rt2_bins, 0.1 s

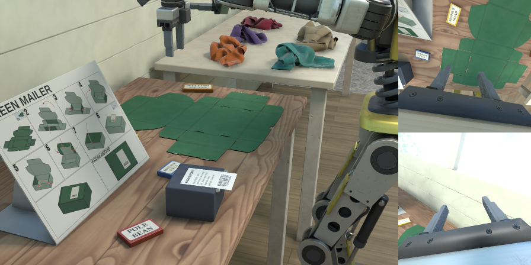R 640 -161 364, 85 52 5, 43 -75 50, 78. L 547 178 275, 0 -7 -100, 0 -100 7, 60. Base. Camera -26 1405 612, 35 -85 -40, -93 -38 0

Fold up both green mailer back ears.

0 133 128 124 153 147 123 75 128 128 128 128 128 128 116 128 128 128
